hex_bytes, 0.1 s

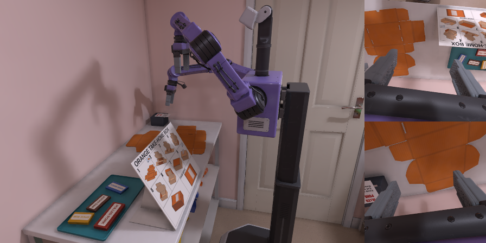R -106 427 1558, -21 97 -9, -17 -12 -98, 94. L -6 152 1163, 0 100 0, -39 0 -92, 94. Base. Camera 671, -1 34 94, 100 4 0

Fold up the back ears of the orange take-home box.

83375991E82E7DD7D2000800800800800800800000800800800
